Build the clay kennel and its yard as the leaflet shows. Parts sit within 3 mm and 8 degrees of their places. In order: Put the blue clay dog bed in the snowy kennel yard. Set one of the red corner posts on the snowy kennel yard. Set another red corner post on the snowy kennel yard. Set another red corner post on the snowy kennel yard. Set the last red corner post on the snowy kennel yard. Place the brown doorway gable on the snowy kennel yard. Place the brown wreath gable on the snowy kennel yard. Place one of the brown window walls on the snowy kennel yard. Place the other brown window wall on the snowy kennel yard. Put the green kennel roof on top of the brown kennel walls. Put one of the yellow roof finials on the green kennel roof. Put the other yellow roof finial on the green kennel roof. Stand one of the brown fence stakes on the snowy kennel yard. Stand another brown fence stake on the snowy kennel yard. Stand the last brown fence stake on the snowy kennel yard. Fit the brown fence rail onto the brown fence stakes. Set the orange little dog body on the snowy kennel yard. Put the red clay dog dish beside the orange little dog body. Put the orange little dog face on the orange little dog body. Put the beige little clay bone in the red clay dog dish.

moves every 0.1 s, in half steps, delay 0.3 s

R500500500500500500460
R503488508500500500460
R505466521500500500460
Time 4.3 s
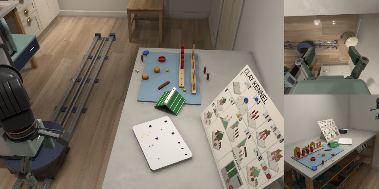C541 R431636342500600500488500401096e418585362

R513456551500502500460
R522458585497502499500
R530472618
R536486640496502498500
R538500651496504498500
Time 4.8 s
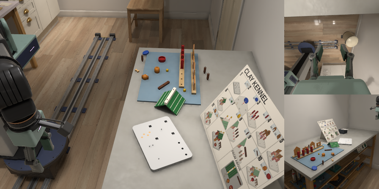C541 R432631347500600500488500401054e418582365

R540508654496504498500
R540514654496504498500
R539518653496504498500
R538522654496506498500
R538524654496506498500
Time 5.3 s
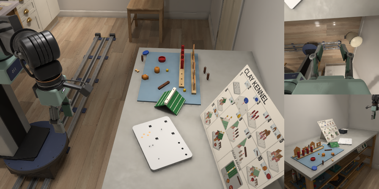C541 R439629374501600497486497401054e423580393

R540526654497504495500
R540528654497504495500
R539530653497504495500
R539530653497504495500
R538532651498504494500
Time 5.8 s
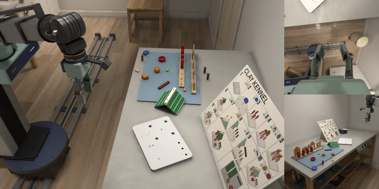C541 R449634410503600493482494402054e428584426

R539532653498504494500
R539534653500504493500
R541534651499504491500
R540534650499504491500
R538536651499504491500
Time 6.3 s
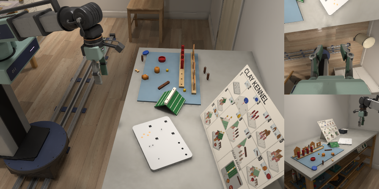C541 R457641442506599490479492403054e432591456

R538536651502504492500
R539538653502504492500
R541538651502504492500
R541538651502504492500
R538540651503504491500
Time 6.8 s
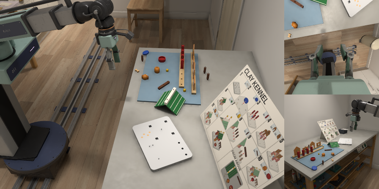C541 R466648474512599489475492404054e435598485

R538540651503502491500
R537542649503502491500
R540544650504502492500
R540544650504502492500
R540546650504502492500
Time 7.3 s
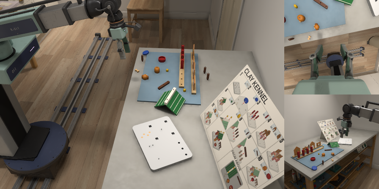C541 R474657507518598489472494404054e439606512

R539550648504502492500
R537552646505502494500
R537554646507502493500
R537558646
R536562640507500495500
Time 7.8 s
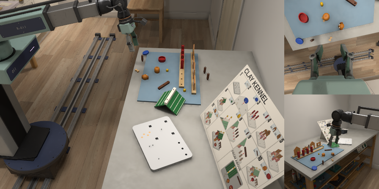C541 R483667538523597491470498405054e444614539

R533566633507500495500
R530570615
R524570595505502497500
R518568568
R510562539
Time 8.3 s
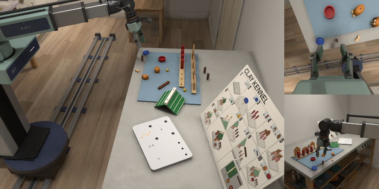C541 R491680568527596494469503405054e451625563

R502546518
R502526506
hold
R500502500
hold
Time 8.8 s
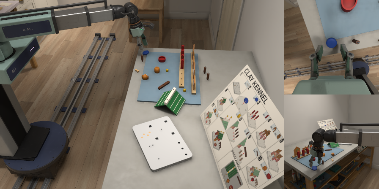C541 R494693580528596495468504405054e454637575

hold
R503512501
R506524498
R509534499
R509534499
R507526500
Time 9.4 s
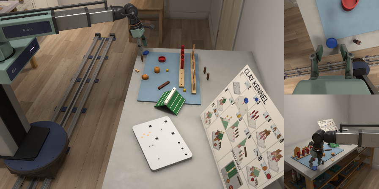C541 R494694580528596495468505405054e454638575

R506518498
hold
hold
hold
R500500500500500500480
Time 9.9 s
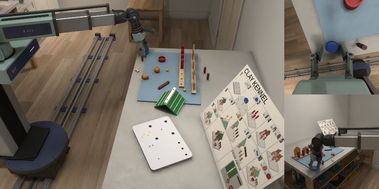C541 R495700580528596495468505405054e456644575

hold
hold
hold
hold
hold
R500500500500500500493
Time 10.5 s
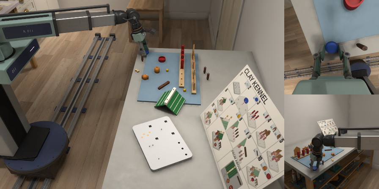C541 R495700579528596495468505405039e456644574

R500500500500500500504
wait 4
R500474500
R499450496
R504426473
R506420442498502501500
R512432404498502504500
R514446376499504506500
R516462358497506507500
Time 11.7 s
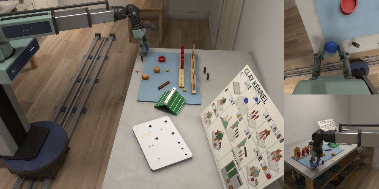C541 R496692577528596495468505405039e456638573

R517472348498506508500
R516482346497506509500
R516486346497506509500
R517490348498508508500
R517492348498508508500
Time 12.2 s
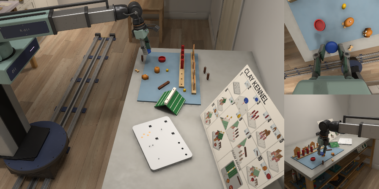C541 R499682550523597494465502406039e460628553

R518494347500508510500
R518496347500506510500
R517498345501506512500
R516500346502506511500
R516500346502508511500
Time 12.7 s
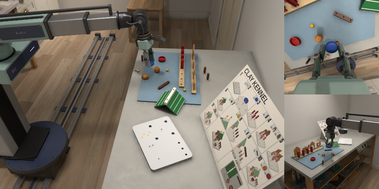C541 R502680517516598492460499408039e467626525

R517502348503506508500
R517504348503506508500
R517506348503506508500
R517508348503506508500
R518510347505506507500
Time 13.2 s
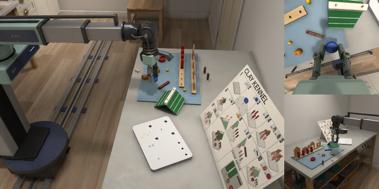C541 R506680485508599494456498410039e476625496

R517516348505506507500
R518520349505504507500
R518526359503504505500
R514530372503504505500
R510538394
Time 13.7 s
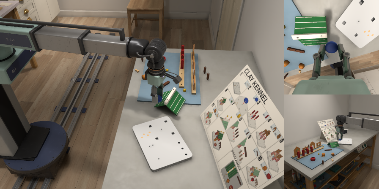C541 R509682452503600497452499412039e483626465

R508542417501502502500
R507544447
R504540471500500500500
R502528489
hold
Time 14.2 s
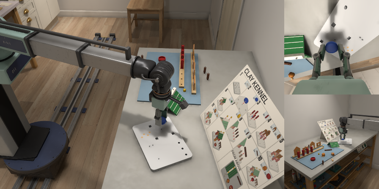C541 R512690428500600500451500413039e489632440

hold
hold
R498502501
R498504501
R497508499
R497508499
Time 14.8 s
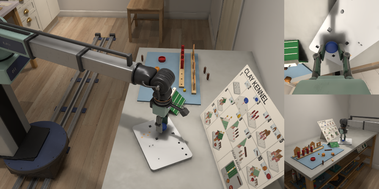C541 R512694425500600500451500413039e490637437

R500508500
R500506500
R500506500
R500506500
R500506500
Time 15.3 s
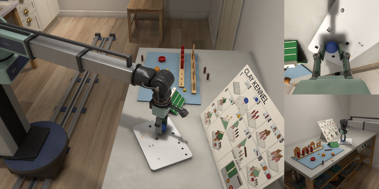C541 R512696426500600500451500413039e489638437

R500506500
R500506500
hold
R500504500
R500504500
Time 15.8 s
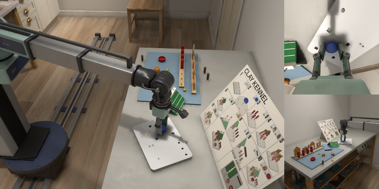C541 R512697426500600500451500413039e489639437

R500504500
hold
hold
R500504500500500500510
R500504500500500500509
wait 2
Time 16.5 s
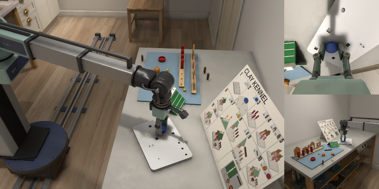C541 R512697425500600500451500413039e490640437

hold
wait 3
R499474503
R502448511500500500482
R513426540500498500500
R524422573500494500500
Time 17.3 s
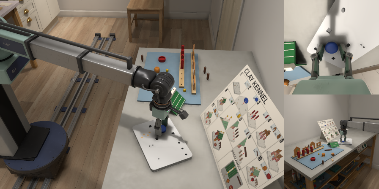C541 R512698425500600500451500413048e489640437

R534430610500490500500
R541440630500488500500
R544452645501486502500
R547462650501484502500
R546468652502484499500
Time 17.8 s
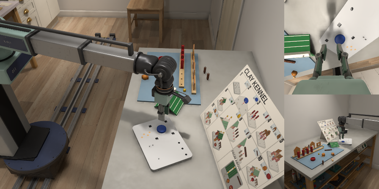C541 R515685436500600499453500412030e492629446

R546472652502482499500
R546476652502482499500
R548478654500482500500
R548482654500482500500
R548484654500482500500
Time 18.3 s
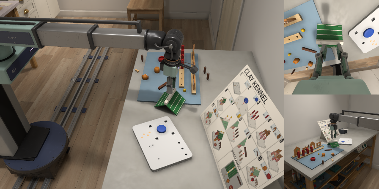C541 R525676467500600500463500407030e501621474

R548488654500482500500
R546492652502482499500
R545500651502484499500
R544508642502486499500
R539520624501490502500
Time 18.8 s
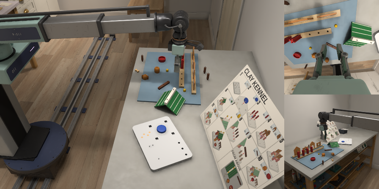C541 R535672500500600499476499403030e510618503

R531530602501492502500
R521542570500494500500
R511546541
R505536518
hold
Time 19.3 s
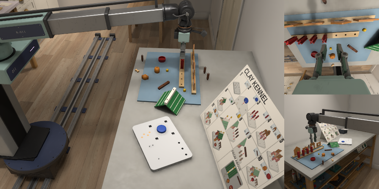C541 R544675528500600500486500401030e519619528

hold
hold
hold
R499514498
R496526498
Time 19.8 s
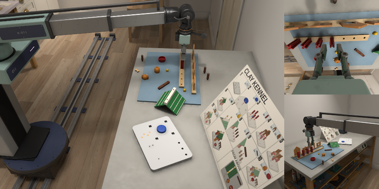C541 R546681534500600500487500401030e521625533

R496538498
R499538498
R500530500
R500520500
R500510500
hold
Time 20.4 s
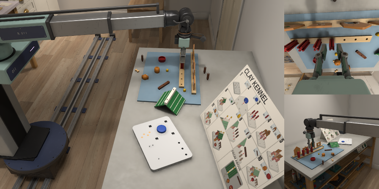C541 R545686534500600500487500401030e520630533

hold
R500500500500500500479
hold
hold
hold
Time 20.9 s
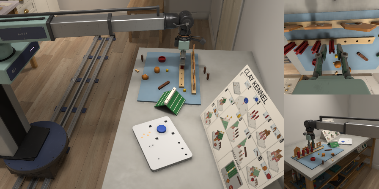C541 R545689534500600500487500401031e520632533

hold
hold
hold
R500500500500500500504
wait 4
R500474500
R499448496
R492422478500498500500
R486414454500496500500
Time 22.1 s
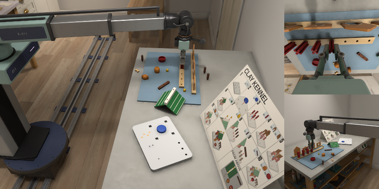C541 R545689534500600500487500401016e520632533

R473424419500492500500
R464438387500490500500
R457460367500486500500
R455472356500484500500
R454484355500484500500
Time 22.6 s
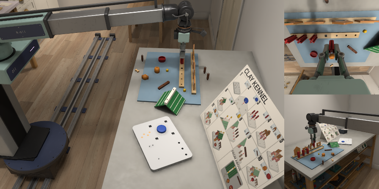C541 R542673525500600500490500400016e518619527

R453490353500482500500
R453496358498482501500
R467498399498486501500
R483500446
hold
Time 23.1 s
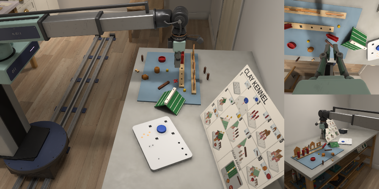C541 R533668494500600500502500400010e509614501

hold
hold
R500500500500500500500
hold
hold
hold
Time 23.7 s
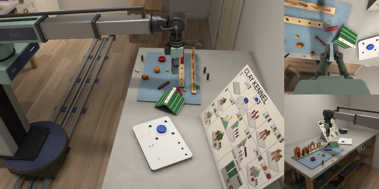C541 R529668485500600500507500400010e505614489

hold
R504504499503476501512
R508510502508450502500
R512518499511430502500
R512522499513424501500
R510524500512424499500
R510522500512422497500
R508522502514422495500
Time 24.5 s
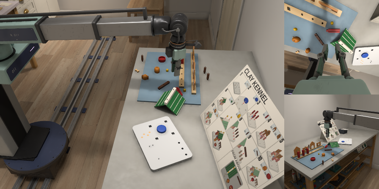C541 R531670485499600504534504406022e507615488

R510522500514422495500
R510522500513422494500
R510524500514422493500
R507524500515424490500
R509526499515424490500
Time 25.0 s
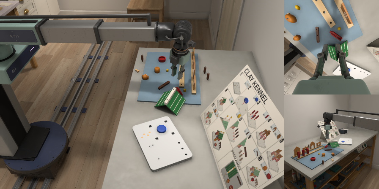C541 R533675485496599512579510440022e510620483

R509528499515424487500
R510530500515426487500
R510538500515432487500
R510548500512442489500
R507554500509462492500
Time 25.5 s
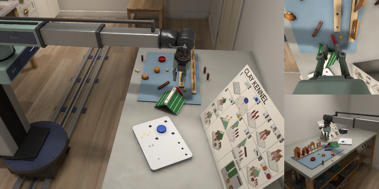C541 R535680485495598520600507493022e513625479

R503550501
R500532500
R500518500
hold
hold
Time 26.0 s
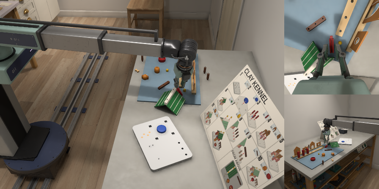C541 R536690485493596526597500525022e516634476

hold
R498512504
R497524507
R497534509
R498534508
R497528507
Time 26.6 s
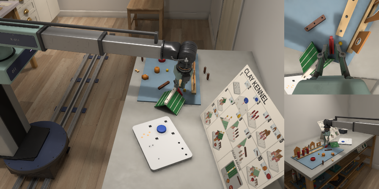C541 R536692485494596526597500525022e515637476

R499520506
hold
hold
hold
R499500498500500500488
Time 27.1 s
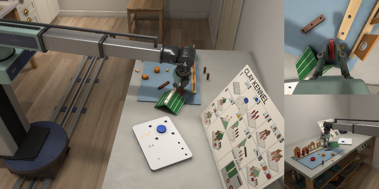C541 R536698486494596526597500525022e515642478

hold
hold
R500500500
hold
R500500500500500500494
hold
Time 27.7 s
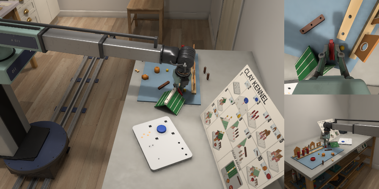C541 R536699486494596526597500525016e515643478

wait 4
R500474500
R500444500
R500408500
R498392497500506500500
R490404478505526504500
R481430458511550505500
R474462445517568508500
R475480442518576509500
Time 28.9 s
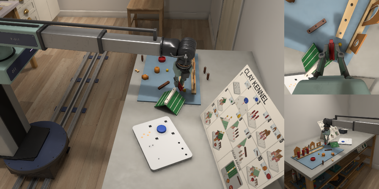C541 R536686486494596525597500525015e515632478

R475490447520576511500
R478496450521576512500
R479498451522576514500
R480500453525576515500
R478500454526574516500
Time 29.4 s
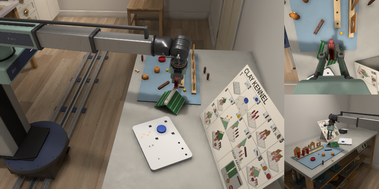C541 R531676476503593536598505480015e505625463

R479502456526574516500
R479504456530574518500
R482504456531574520500
R482504456534572521500
R483504458534570521500
